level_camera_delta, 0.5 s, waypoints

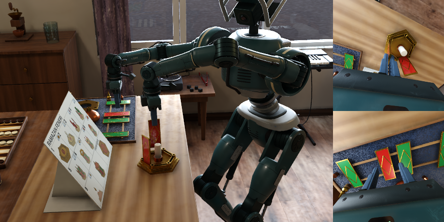R -255 800 1824, 4 100 -5, 3 -5 -100, 56. L -70 726 1464, 2 100 0, 19 0 -98, 4. Base. Camera 880, -1 42 91, 100 3 0

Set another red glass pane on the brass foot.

R493523508506495504500 L500500500500500500496 B500500500
